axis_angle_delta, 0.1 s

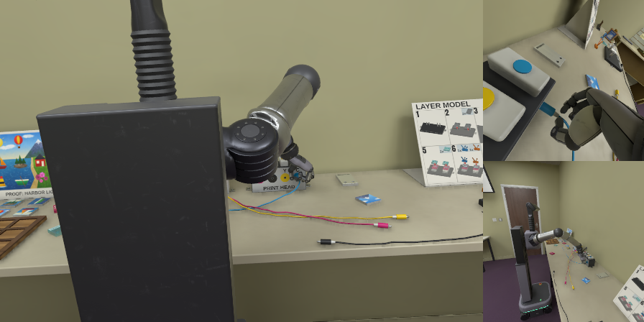R 575 -327 45, 24 13 -96, -14 -97 -17, 3, tips 14 27 90, 16 50 91, 5 36 59, -9 34 53. Base. Camera -619 -147 490, 96 1 -29, -1 -100 -6

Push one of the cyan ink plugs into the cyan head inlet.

position: -1.5 -0.2 1.5; rotation: -0.17 0.08 -0.98 1.0; gripper: 1.0; thumb: 0.1 -0.3 0.1; index: -0.1 0.6 0.0; middle: 0.0 0.0 0.2; ring: 0.0 0.0 0.2
base: 0.0 0.0 0.0
